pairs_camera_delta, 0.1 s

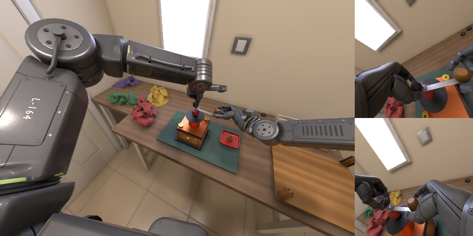R 169 -26 519, -85 -1 52, 41 -64 65, 18, tips 13 18 104, 13 61 105, 5 36 62, -8 34 56, -18 33 50. L 85 -65 531, 0 71 70, -7 70 -71, 11, tips 12 -23 104, 12 -56 105, 6 -38 53, -8 -36 47, -18 -35 43. Base. Camera 575, 0 -71 -70

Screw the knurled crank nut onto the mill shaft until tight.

R: position x=+0 y=+0 z=+0 rotation rx=-0.1 ry=-0.1 rz=+0.0 grip=+1 thumb thumb_x=+0 thumb_y=+0 thumb_z=+0 index index_x=+0 index_y=+0 index_z=+0 middle middle_x=+1 middle_y=+0 middle_z=+0 ring ring_x=-1 ring_y=+0 ring_z=+0 little little_x=+0 little_y=+0 little_z=+0 | L: position x=+2 y=+0 z=-2 rotation rx=+0.1 ry=+0.0 rz=+0.0 grip=-11 thumb thumb_x=+1 thumb_y=-12 thumb_z=-3 index index_x=+2 index_y=+12 index_z=-3 middle middle_x=+0 middle_y=+0 middle_z=+0 ring ring_x=+0 ring_y=+0 ring_z=+0 little little_x=+0 little_y=+0 little_z=+0 | base forward=+0 left=+0 turn_left=+0.0
